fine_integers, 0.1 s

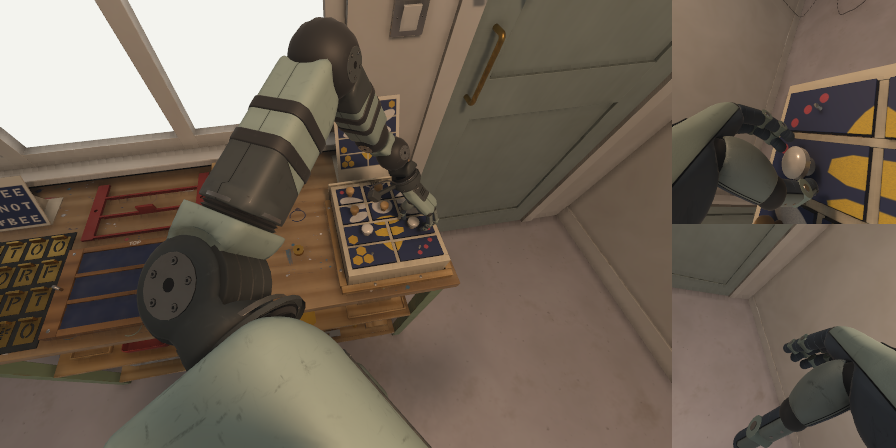R 429 -357 359, 0 0 -100, 100 0 0, 81, tips 13 -10 103, 18 89 104, 3 90 105, -11 90 102. L 507 195 103, -1 0 -100, -30 95 0, 40, tips 13 -13 104, 20 -66 105, 5 -65 105, -8 -34 56. Base. Head 47 58. Camera 102 51 715, 36 38 -85, 73 -69 0
42938,-35652,35895,-22204,-22200,18,8060,1252,-1034,10329,1776,8898,10428,330,8962,10528,-1056,8989,10218,50739,19454,10262,4707,-30981,11,4001,1255,-1289,10425,1956,-6590,10517,507,-6510,10476,-833,-3379,5567,0,0,0,8155,10187

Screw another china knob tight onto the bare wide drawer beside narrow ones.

42948,-35651,35892,-22209,-22205,4,8060,1251,-1032,10330,1776,8896,10428,329,8961,10529,-1056,8988,10219,50700,19495,10287,12086,-28979,-42,4017,1322,-1328,10426,1955,-6597,10515,505,-6491,10469,-831,-3380,5580,2,7,-3,8143,10183
